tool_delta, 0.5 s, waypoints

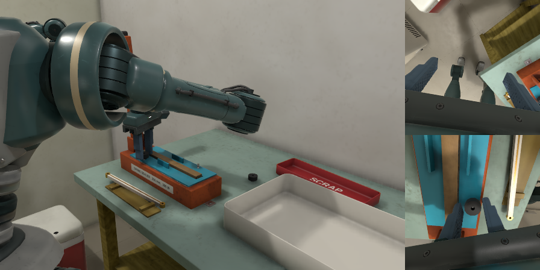R -161 382 897, 0 100 0, -47 0 -88, 33. L -423 270 1050, 0 100 0, 99 0 -12, 110. Base. Camera 462, 0 34 94, 100 0 0

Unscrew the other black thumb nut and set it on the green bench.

R500500500500500488478 B500500500
